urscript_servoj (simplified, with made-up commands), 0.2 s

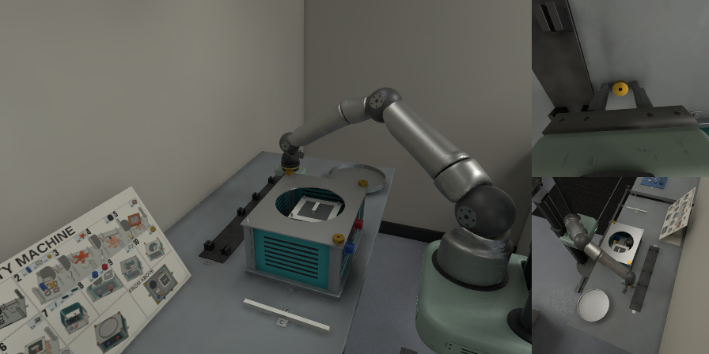R joints 43 59 32 73 -32 57 84, 620 -265 15, 0 1 -100, -100 -2 0, 43. Torso joints 511. Base. Camera 181 789 671, 41 -80 -44, -90 -44 -5
servoj([0.7421, 1.0288, 0.5572, 1.2801, -0.5668, 0.9937, 1.4605])
rq_move(155)
set_torso([0.511])
set_base([0.000, 0.000, 0.0000])

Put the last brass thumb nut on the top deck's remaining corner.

servoj([0.7466, 1.0226, 0.5589, 1.2908, -0.5668, 0.9815, 1.4617])
rq_move(248)
